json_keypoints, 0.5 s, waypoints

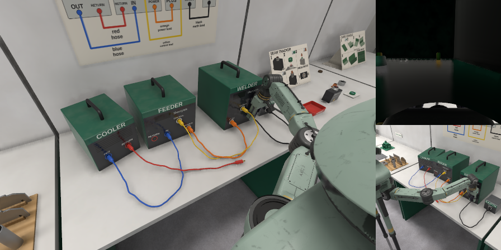R 749 -484 912, 23 0 -97, 0 -100 0, 23. Base. Camera 170 253 1552, 68 -37 -63, -48 -88 0
{"arm": {"points": [721.4, -484.4, 1029.2, 749.0, -462.5, 912.4, 749.1, -505.5, 912.3]}, "base": [0.0, 0.0, 0.000]}

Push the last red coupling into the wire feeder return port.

{"arm": {"points": [721.4, -484.0, 1027.5, 749.0, -455.9, 910.6, 749.3, -513.1, 910.9]}, "base": [-0.1, -0.6, 0.000]}
